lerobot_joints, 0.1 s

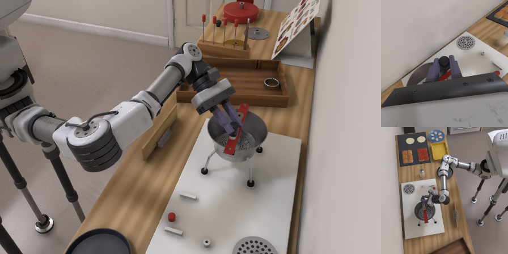R joints 23 105 -84 105 -130 110 101, 813 159 1065, 73 -41 -55, -49 -87 0, 23. Torso joints 593. Base. Camera 914 -488 1671, -24 69 -69, 94 33 0
{"j1.pos": 22.9, "j2.pos": 104.6, "j3.pos": -84.3, "j4.pos": 105.1, "j5.pos": -129.6, "j6.pos": 109.6, "j7.pos": 101.2, "grip.pos": 21, "t1.pos": 593.2, "forward.pos": 0.0, "left.pos": 0.0, "turn_left.pos": 0.0}

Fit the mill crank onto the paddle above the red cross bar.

{"j1.pos": 23.1, "j2.pos": 106.4, "j3.pos": -86.1, "j4.pos": 105.5, "j5.pos": -127.8, "j6.pos": 108.0, "j7.pos": 103.0, "grip.pos": 0, "t1.pos": 592.9, "forward.pos": -0.1, "left.pos": 0.2, "turn_left.pos": 0.0}
